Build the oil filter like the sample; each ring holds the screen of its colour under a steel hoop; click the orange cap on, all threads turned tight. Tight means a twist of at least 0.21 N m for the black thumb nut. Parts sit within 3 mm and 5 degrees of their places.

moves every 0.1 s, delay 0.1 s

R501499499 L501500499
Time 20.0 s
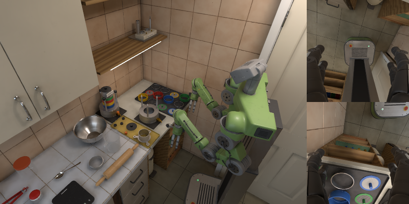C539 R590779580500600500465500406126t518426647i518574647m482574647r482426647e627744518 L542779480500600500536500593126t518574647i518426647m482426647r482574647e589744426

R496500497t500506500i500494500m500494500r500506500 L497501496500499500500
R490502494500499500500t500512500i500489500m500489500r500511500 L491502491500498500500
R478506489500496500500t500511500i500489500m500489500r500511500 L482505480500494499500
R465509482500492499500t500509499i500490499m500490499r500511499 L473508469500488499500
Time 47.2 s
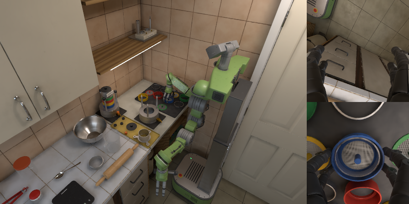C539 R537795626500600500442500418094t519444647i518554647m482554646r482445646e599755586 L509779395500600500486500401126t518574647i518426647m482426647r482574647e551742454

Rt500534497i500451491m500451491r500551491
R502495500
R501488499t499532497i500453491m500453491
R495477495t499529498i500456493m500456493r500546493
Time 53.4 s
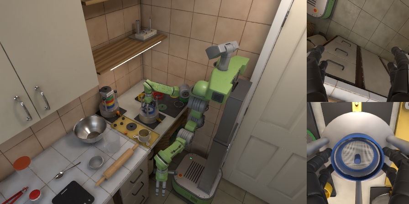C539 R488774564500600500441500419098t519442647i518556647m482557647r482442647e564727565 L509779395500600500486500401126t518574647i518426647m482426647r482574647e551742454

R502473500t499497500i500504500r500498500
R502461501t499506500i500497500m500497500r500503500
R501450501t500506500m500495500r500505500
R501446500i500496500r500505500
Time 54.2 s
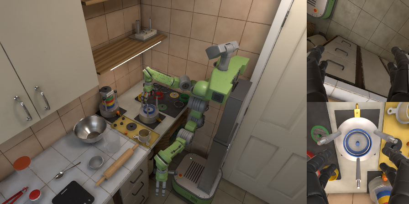C539 R488742565500600500441500419083t518449647i518548648m482548648r482451648e561703566 L509779395500600500486500401126t518574647i518426647m482426647r482574647e551742454

R511496524500505500500t500494499i500508499m500509499r500492499
R516505536500508500500i500507499
R520513544499510499500
R521517548500512500500e515512521
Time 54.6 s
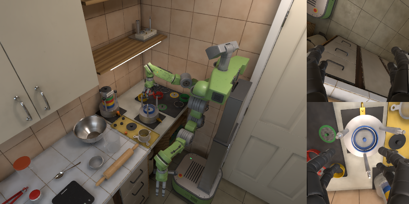C539 R491740573500600500436500423089t518446647i518551647m482551647r482449647e565704570 L509779395500600500486500401126t518574647i518426647m482426647r482574647e551742454

R521520549500513500500
R520520547500513500500
R520520546500513499500
R520521547501513499500
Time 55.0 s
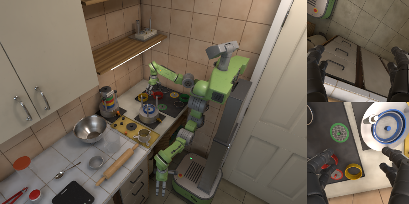C539 R500749596499600499422499438095t518445647i518555647m482555647r482445647e573712581 L509779395500600500486500401126t518574647i518426647m482426647r482574647e551742454

R520522547501514500500
R521522547501514500500
R521522547500513500500e511511519
R520522546500513500500
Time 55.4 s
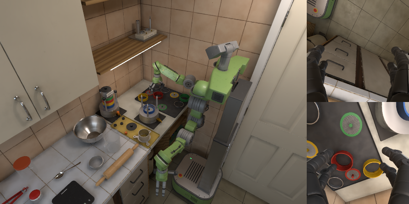C539 R507758613500600500412500453095t518445647i518555647m482555647r482445647e576719587 L509779395500600500486500401126t518574647i518426647m482426647r482574647e551742454

R520523546501513500500
R520523546501513500500
R520523546500513500500
R520523546500513500500
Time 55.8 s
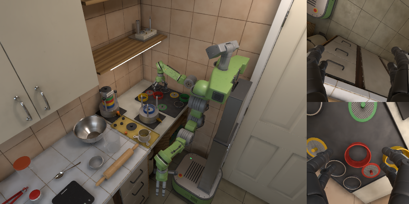C539 R516769635500600499404500472095t518445647i518555647m482555647r482445647e580725598 L509779395500600500486500401126t518574647i518426647m482426647r482574647e551742454

R520524546501513500500
R520525546501512500500
R519525544501511501500
R518524541501510501500
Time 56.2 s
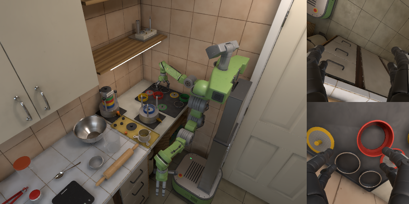C539 R523778652501600499401500488095t518444647i518555647m482555647r482445647e582729605 L509779395500600500486500401126t518574647i518426647m482426647r482574647e551742454

R514521533501507500500
R510517523501504500500
R506512512
R503507505501501501500
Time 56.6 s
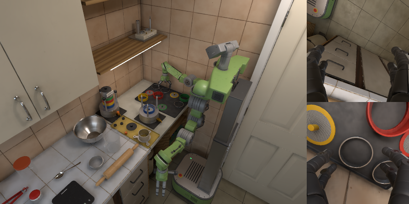C539 R529788667500600499400500500095t518444647i518555647m482555647r482445647e583732613 L509778395500600500486500401126t518574647i518426647m482426647r482574647e551742454

hold
hold
R501499500500500500500
hold
